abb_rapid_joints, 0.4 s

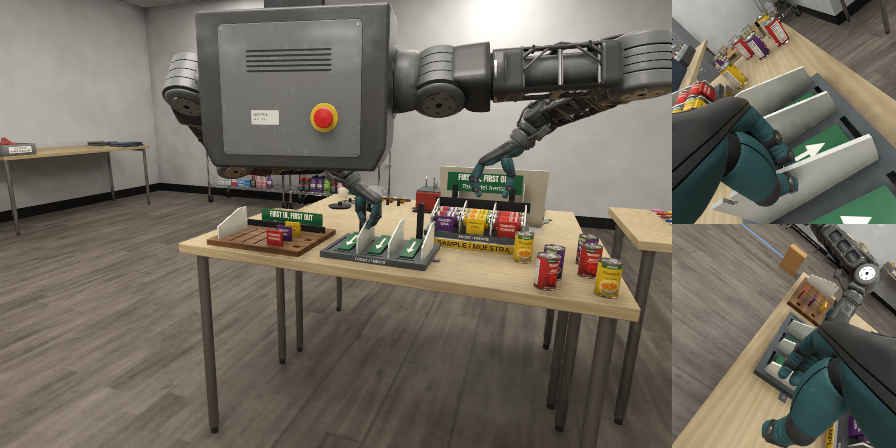R joints 50 98 -63 113 -53 64 102, 372 -398 237, 0 0 -100, 14 99 0, 49, tips 15 15 124, 21 79 126, 4 79 125, -13 79 122. L joints 56 13 -68 67 86 -64 -60, 537 -53 91, 3 -2 -100, 18 98 -1, 0, tips 15 -36 124, 23 -49 125, 6 -49 125, -10 -43 56. Torso joints 396. Base. Camera -834 -244 431, 95 21 -24, 21 -98 0
T_ROB_R: MoveAbsJ [50.4,97.9,-62.8,113.4,-53.1,64.5,102.4], vmax, fine, tool0;
T_ROB_R: g_MoveTo 48.5;
T_ROB_R: Set_thumb [14.8,15.1,124.3];
T_ROB_R: Set_index [20.6,78.7,125.6];
T_ROB_R: Set_middle [3.9,78.6,125.2];
T_ROB_R: Set_ring [-12.9,78.7,122.0];
T_ROB_L: MoveAbsJ [55.7,13.4,-68.4,67.4,86.0,-64.4,-60.4], vmax, fine, tool0;
T_ROB_L: g_MoveTo 0.0;
T_ROB_L: Set_thumb [14.9,-35.9,123.9];
T_ROB_L: Set_index [23.0,-49.2,124.8];
T_ROB_L: Set_middle [6.4,-49.2,124.9];
T_ROB_L: Set_ring [-10.1,-43.0,56.1];
Set_torso [396.4];
Set_base [0.0,0.0,0.0];

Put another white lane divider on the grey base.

T_ROB_R: g_MoveTo 48.6;
T_ROB_R: Set_thumb [14.7,15.2,124.3];
T_ROB_R: Set_index [20.6,78.5,125.6];
T_ROB_R: Set_middle [4.0,78.5,125.3];
T_ROB_R: Set_ring [-12.9,78.6,122.0];
T_ROB_L: MoveAbsJ [55.4,11.9,-68.1,63.8,87.2,-65.1,-62.3], vmax, fine, tool0;
T_ROB_L: Set_thumb [21.3,-78.6,99.0];
T_ROB_L: Set_index [16.9,-27.9,112.5];
T_ROB_L: Set_middle [3.3,-27.5,110.0];
T_ROB_L: Set_ring [-10.0,-43.1,56.1];
